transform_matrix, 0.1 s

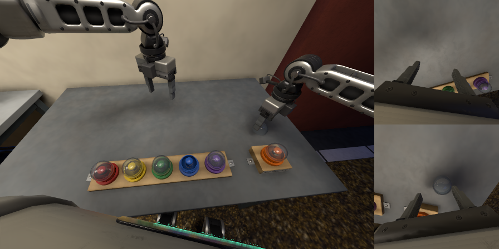R 475 -223 62, -1 0 -100, 70 -72 -1, 74. L 470 170 157, 0 0 -100, -30 -95 1, 80. Base. Head 10 51. Camera 115 13 430, 62 11 -77, 18 -98 0
right matrix: 0.717 0.697 -0.008 0.475 0.697 -0.717 0.003 -0.223 -0.003 -0.008 -1.000 0.062; gripper: 0.074
left matrix: 0.955 -0.297 -0.002 0.470 -0.297 -0.955 -0.005 0.170 -0.001 0.005 -1.000 0.157; gripper: 0.080
base: 0.000 0.000 0.000
head: 0.176 0.885

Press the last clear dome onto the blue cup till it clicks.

right matrix: 0.709 0.706 -0.001 0.487 0.706 -0.709 0.003 -0.234 0.002 -0.003 -1.000 0.058
left matrix: 0.955 -0.297 -0.003 0.469 -0.297 -0.955 -0.005 0.170 -0.001 0.005 -1.000 0.156
head: 0.173 0.883
